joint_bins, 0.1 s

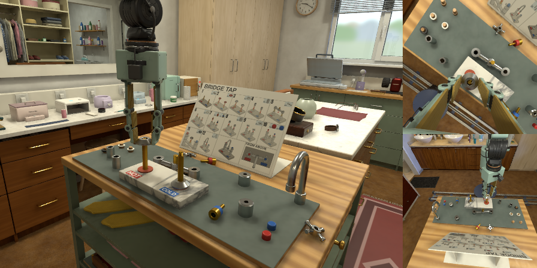R joints 6 43 102 0 35 -36, 806 -87 1012, 0 0 -100, 49 -87 0, 52. Torso joints 233. Camera 323 -681 1257, 75 59 -30, 63 -78 4

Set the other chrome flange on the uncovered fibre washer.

128 131 128 128 125 128 61 128
